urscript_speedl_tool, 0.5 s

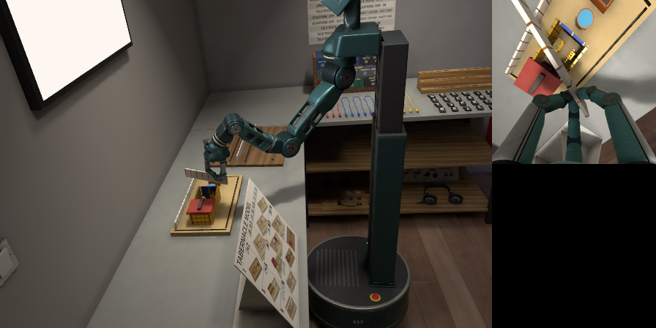R -202 822 1394, -8 100 4, 100 7 4, 1, tips 0 -6 152, 12 7 152, -6 3 151. Base. Camera 992, -6 48 87, 99 11 0

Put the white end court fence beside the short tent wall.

speedl(in_tool([-0.218, -0.040, 0.054, -0.02, 0.00, -0.59]), a=5)
rq_move(238)
set_thumb([0.000, 0.000, 0.000])
set_index([0.000, 0.000, 0.000])
set_middle([0.000, 0.000, 0.000])
set_base([0.000, 0.000, 0.000])
